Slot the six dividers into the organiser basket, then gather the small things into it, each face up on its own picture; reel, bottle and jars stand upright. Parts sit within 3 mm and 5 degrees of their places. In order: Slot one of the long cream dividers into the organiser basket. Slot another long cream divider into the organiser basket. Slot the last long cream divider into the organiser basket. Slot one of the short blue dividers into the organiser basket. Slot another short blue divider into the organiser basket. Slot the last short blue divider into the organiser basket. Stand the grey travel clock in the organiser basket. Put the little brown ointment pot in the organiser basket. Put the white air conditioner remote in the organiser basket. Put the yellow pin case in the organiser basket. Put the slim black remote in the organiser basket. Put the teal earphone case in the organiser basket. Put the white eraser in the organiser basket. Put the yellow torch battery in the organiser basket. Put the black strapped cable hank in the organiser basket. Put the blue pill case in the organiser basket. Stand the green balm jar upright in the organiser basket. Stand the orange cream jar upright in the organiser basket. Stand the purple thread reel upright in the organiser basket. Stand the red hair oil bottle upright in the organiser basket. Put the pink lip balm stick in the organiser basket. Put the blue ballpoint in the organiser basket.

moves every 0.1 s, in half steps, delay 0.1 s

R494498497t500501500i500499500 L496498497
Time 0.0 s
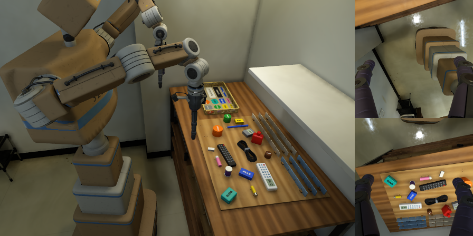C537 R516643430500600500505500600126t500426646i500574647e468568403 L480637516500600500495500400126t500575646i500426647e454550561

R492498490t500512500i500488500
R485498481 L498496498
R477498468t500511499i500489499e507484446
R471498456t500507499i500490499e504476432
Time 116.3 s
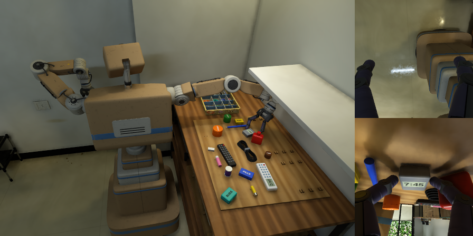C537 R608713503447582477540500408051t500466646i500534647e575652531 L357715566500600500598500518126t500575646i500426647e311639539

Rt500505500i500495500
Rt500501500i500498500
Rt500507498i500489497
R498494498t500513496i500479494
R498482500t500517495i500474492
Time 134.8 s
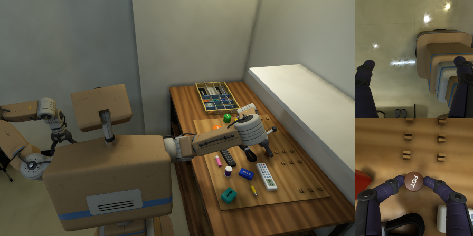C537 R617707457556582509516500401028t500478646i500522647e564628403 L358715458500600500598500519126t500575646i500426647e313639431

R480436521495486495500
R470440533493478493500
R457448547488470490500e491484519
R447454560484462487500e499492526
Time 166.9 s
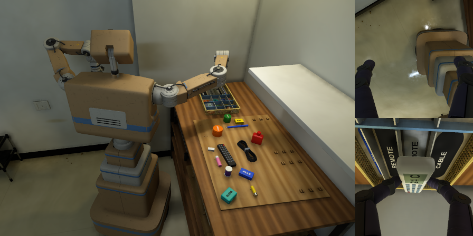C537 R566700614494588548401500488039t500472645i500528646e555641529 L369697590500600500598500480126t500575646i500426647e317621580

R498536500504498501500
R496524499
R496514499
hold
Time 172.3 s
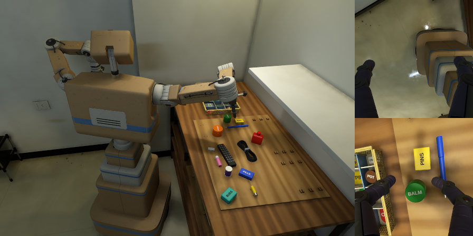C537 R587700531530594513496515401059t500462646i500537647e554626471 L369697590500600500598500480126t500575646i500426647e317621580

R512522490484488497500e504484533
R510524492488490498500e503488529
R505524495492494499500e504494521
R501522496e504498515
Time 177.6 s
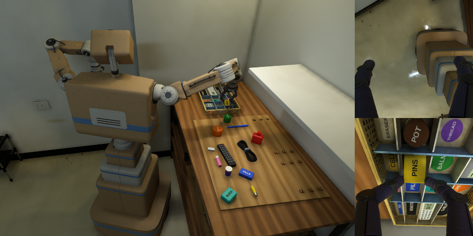C537 R584708577496596529401500487030t500477646i500524646e558626509 L369697590500600500598500480126t500575646i500426647e317621580

R498502498
hold
hold
Rt500507498i500490497
Rt500501500i500499500
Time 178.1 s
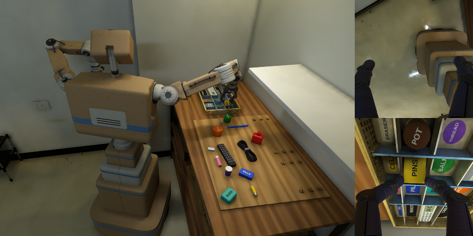C537 R584709577496596529401500487030t500477646i500524646e558627509 L369697590500600500598500480126t500575646i500426647e317621580

Rt500498500i500502500
Rt500496500i500504500
R496498497
hold
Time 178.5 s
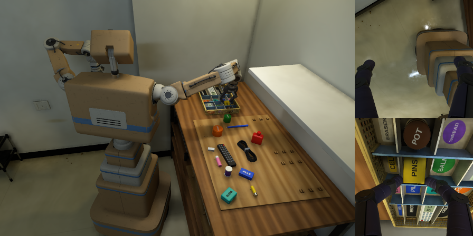C537 R584709577496596529401500487035t500473646i500525646e558627509 L369697590500600500598500480126t500575646i500426647e317621580

hold
Ri500504501
R498492498i500505501
R498484498i500506501
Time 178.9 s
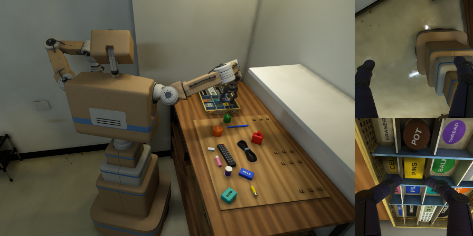C537 R584709577496596529401500487036t500472646i500525646e558627509 L369697590500600500598500480126t500575646i500426647e317621580

R496484497
R496490497t500499500i500501500
Ri500499500
Ri500498500
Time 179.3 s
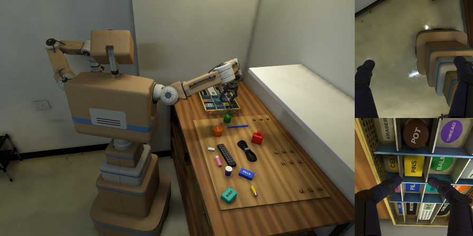C537 R584707576496596529401500487042t500472646i500530647e558626509 L369697590500600500598500480126t500575646i500426647e317621580

hold
R497488495498500498500t500489500i500509500
R494476487496500499500i500510500
R485468467492502499500
R477468443488502498500
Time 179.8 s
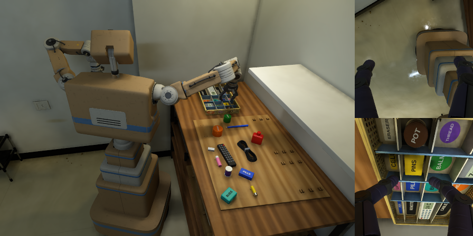C537 R584705575496596528401500487054t500464646i500535647e557625509 L369697590500600500598500480126t500575646i500426647e317621580

R468470417482502497500
R461472398476502498500e488468453
R457474387472500497500e475450455
R456476381470502497500e465440455
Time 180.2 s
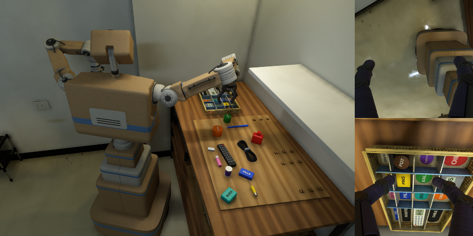C537 R578699559499599517401501488061t500461646i500539647e556620498 L369697589500600500598500480126t500575646i500426647e317621580

R459480377470502497500e459438458
R461486375472500497500e461452457
R463494374474498498500e466466453
R467500373474496498500e465472455
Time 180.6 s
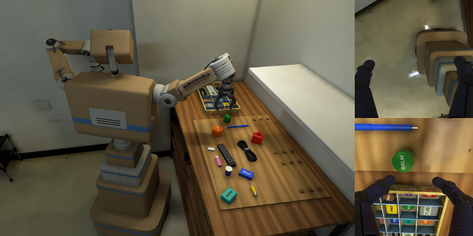C537 R570696533503600497401502489061t500461646i500539647e549609486 L369698590500600500598500480126t500575646i500426647e317621580

R473506374476494498500e467478456
R477512374476494498500
R481518377478492498500
R483524375480492499500
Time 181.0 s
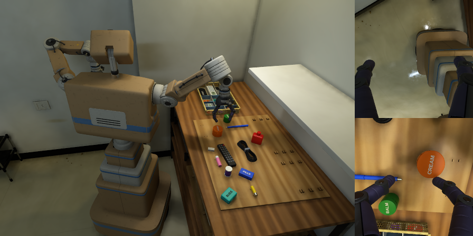C537 R565698505506598480401503484061t500461646i500539647e542604474 L369697589500600500598500480126t500575646i500426647e317621580

R486524380482492499500
R487524386482490499500
R489522403484490499500
R490520419486492500500
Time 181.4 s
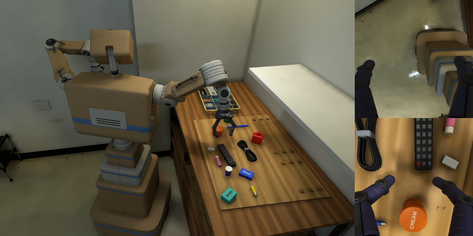C537 R563703482508595469402501479061t500461646i500539647e536605464 L369697589500600500598500480126t500575646i500426647e317621580

R492516442490496498500
R496516465494498499500
R496512485
R499504496
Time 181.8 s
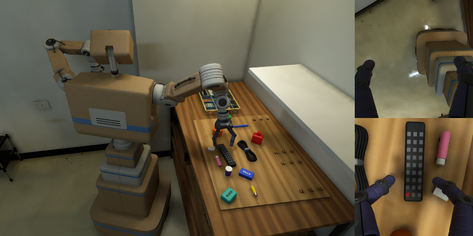C537 R562708466510592462404500474061t500461646i500539647e535606460 L369697590500600500598500480126t500575646i500426647e317621580

hold
hold
R498510500t500505500i500495500
R500522500
